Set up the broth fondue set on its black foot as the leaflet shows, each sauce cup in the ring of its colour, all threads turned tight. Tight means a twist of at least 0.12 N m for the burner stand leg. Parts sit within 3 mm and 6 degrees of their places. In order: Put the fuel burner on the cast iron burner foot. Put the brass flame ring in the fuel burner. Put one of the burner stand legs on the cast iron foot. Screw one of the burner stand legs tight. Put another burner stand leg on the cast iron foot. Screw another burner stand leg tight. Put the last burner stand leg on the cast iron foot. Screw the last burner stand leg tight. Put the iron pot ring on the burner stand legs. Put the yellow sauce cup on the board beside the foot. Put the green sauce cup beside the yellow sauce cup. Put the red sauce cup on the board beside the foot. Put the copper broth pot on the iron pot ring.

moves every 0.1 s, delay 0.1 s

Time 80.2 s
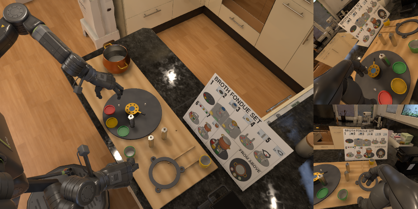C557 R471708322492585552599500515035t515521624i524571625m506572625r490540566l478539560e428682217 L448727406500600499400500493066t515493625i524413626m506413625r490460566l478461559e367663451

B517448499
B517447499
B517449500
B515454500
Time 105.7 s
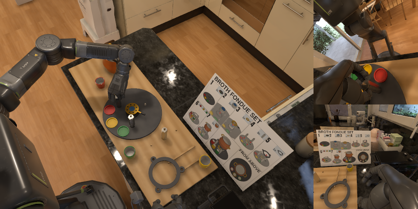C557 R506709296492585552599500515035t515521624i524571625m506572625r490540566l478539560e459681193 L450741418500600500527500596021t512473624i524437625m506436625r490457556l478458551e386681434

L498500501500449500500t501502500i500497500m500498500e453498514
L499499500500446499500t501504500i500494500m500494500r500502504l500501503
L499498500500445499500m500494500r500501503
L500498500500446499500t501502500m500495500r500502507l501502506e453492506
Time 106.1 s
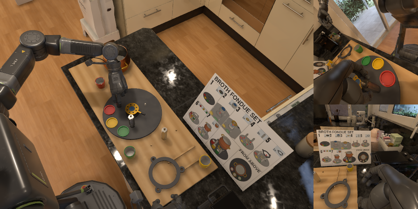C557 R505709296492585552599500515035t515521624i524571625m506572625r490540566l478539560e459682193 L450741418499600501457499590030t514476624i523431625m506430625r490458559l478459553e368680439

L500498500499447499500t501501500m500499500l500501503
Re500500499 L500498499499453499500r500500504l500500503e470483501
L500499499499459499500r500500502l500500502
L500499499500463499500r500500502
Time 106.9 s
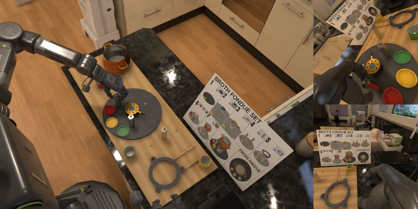C557 R505709296492585552599500515035t515521624i524571625m506572625r490540566l478539560e459681193 L450741417499600499400499498032t515477624i523430626m506429625r490459566l479460559e353670439

L500499501501460500500l500501501
L501499501501456499500
L501499501500451500500e534502499
L501500501500448500500
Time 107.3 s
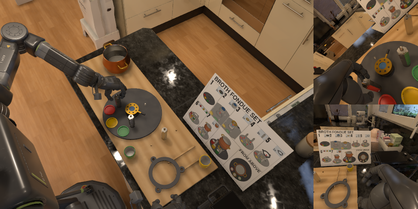C557 R505709296492585552599500515035t515521624i524571625m506572625r490540566l478539560e459681193 L450741417500600499419499441032t515477624i523430626m506429625r490459566l479461560e361672439

L501499500500447500500
L500500500500446501500e552502490
L500500500500446501500
L500499501501449501500t500496500i500505500m500504500
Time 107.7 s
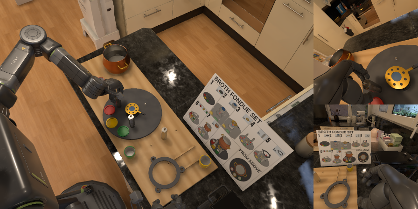C557 R505709295492585552599500515035t515521624i524571625m506572625r490540566l478539560e459681193 L450741418501600499480499402032t515477624i523430626m506429625r490459566l479461560e381673436

L499500500500455501500t500491500m500510500e536503486
L498500500500464501500t500496500i500506500m500505500
L499499500500475501500t500496500i500506500m500505500
L499499501500487501500t501498499i500502499m500500499
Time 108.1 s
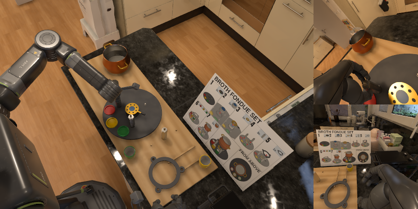C557 R506709295492585552599500515035t515521624i524571625m506572625r490540566l478539560e459682193 L450741417500600500532500405021t514472624i523436626m506436625r490459566l479461560e392675431

L499500501499500500500t501493498i500502499m500502499r500500498l500499498
L499500501499512500500t502488497i499504498m500504498r500500497l501500497e493494503
L499500501500524500500l501499497
L499499501500535500500i499506499m500504499r500500497l501499497
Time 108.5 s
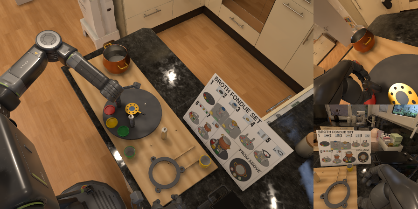C557 R505709295492585552599500515035t515521624i524571625m506572625r490540566l478539560e459682193 L450741417500600500520500402018t515470624i523437625m506438624r490459564l479461557e390673432

L499500501500545499500t501488497m500505499r500500497e467492512
L499500501500551499500i499507498r500500497l500500498
L499500501500553499500t501487496m500505498r500500497l500500498
L499500501500554500500t501486496i499508498m500506498l500500498e449497510
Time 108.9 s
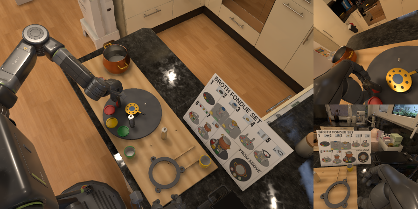C557 R505709296492585552599500515035t515521624i524571625m506572625r490540566l478539560e459681193 L450741418500600500453500412017t515470624i523437625m506438625r490459560l479460554e374671437

L499500500500554500500r500499497l500499498
L499500500499552500500
L499500500499548500500e467497501
L499500500499544500500t501488497r499499498l500499498
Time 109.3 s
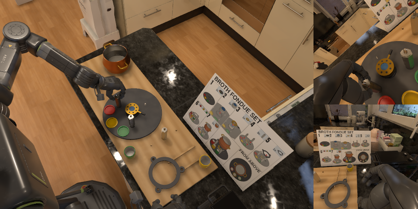C557 R505709296492585552599500515035t515521624i524571625m506572625r490540566l478539560e459681193 L450741418499600500406499465017t515469624i523436626m506438625r490459558l479459552e357670439

L499500500499539500500
L498500500499534500500
L498500500499532500500
L499500500499532500500
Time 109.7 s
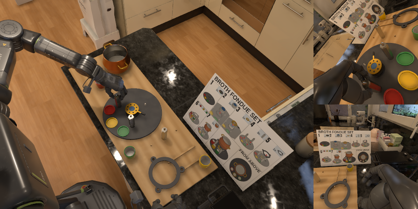C557 R506709296492585552599500515035t515521624i524571625m506572625r490540566l478539560e459681193 L450741418500600500401500515017t515469624i523436626m506438625r490458556l478458551e354669439

L499500500499533500500e507513501
L498500499499535500500
L498500499499539501500
L498500500499545501500
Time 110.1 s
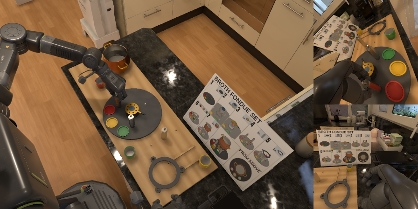C557 R505709295492585552599500515035t515521624i524571625m506572625r490540566l478539560e459682193 L450741418500600501420500560017t514469624i523436626m506438625r490458556l478458551e358674439

L498500499499552501500
L498500499499555501500e547508495
L498500499499554501500
L498500500500554501500
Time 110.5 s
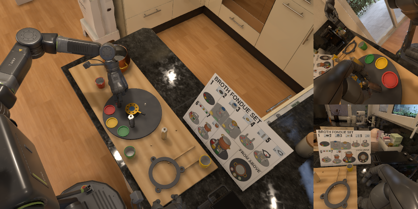C557 R506709295492585552599500515035t515521624i524571625m506572625r490540566l478539560e459683193 L450741418501600500481500598017t514469624i523436626m506438625r490458556l478458551e374678437

L497500500500553501500e548502485
Re499497500 L497500500500546501500m500508496r500499500
L497500501499536501500
L497500501500525500500t502489497i499507498m500506497e519499492
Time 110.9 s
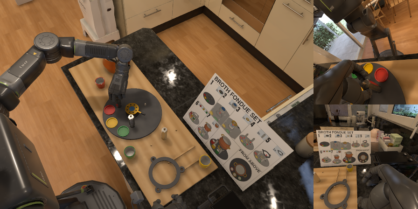C557 R506709296492585552599500515035t515521624i524571625m506572625r490540566l478539560e459682193 L450741417500600499544501590017t513469624i523437626m506438625r490457556l478458551e390679432

L497499501500515500500t503488497
Lt503487496m500507497
hold
Lt504487496
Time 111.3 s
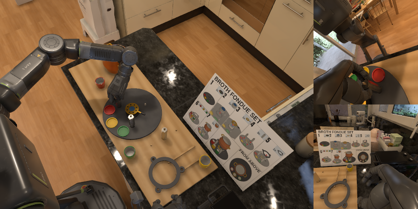C557 R506709295492585552599500515035t515521624i524571625m506572625r490540566l478539560e459682193 L450741417500600499556501583017t513470624i523437626m506438625r490457556l478458551e393678431

hold
Lt503489497i499506498m500506498
L498500501500496500500t501495499i500502499m500502499
L498500501500490500500t500501500i500499500m500499500
L498499501500480500500i500499500
L498499501500470500500t501502500i500498500m500498500
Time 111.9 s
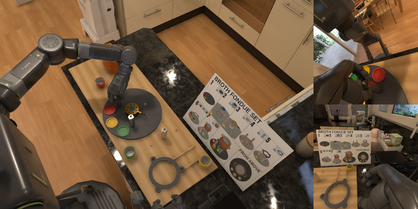C557 R506709296492585552599500515035t515521624i524571625m506572625r490540566l478539560e459682193 L450741417500600499544501590020t512471624i523436625m506436625r490457556l478458551e391679432

L498499501500459500500t501502500i500497500m500498500e466497513
L498499500500451500500t501504500i500495500m500496500
L499499499500447500500t502505500i500494500m500495500r500502504l500501501
L499499499499446500500t502503500i500496500m500495500r500501504l501502505e451496511
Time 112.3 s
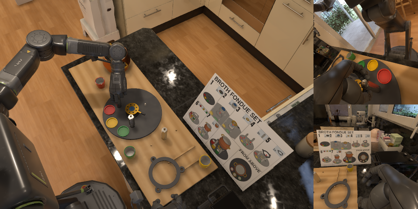C557 R505709296492585552599500515035t515521624i524571625m506572625r490540566l478539560e459681193 L450742418499600501483499599029t513475624i523431625m506432625r490458557l478458551e375678437

L500498499499446499500m500498500r500502507l500502504
L500497499499445499500l501501506
Re500500500 L500496499499451499500r500501505l500501504e466484502
L500498499499459499500r500500502l501501504e477481500
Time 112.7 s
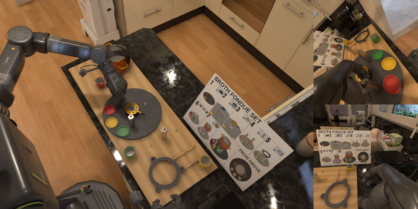C557 R505709296492585552599500515035t515521624i524571625m506572625r490540566l478539560e459683193 L450741418499600500421499562032t514476624i523430625m506430625r490460564l479461557e358674439

L500499500500464499500r500500502l500500502
L500500499500465500500
L500500499500467500500
L500499499500468500500e496501500
